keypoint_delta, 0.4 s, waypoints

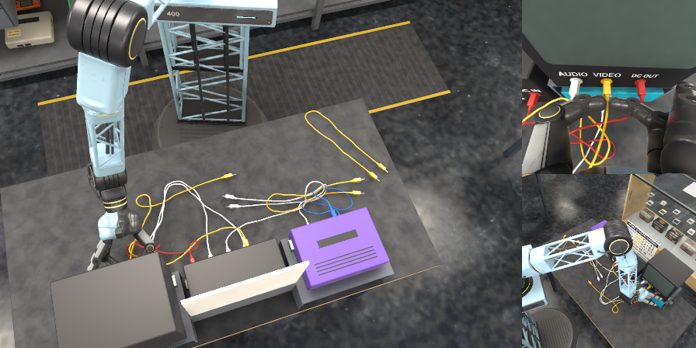R -292 1249 262, 17 62 -77, -97 -4 -25, 3, tips 0 -16 158, 30 115 165, 0 10 158, -30 114 166. Base. Camera 1374, 5 91 41, 100 -6 0

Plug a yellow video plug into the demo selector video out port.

R496486523531500510482497493t500489500i500510492m500515502r500511491
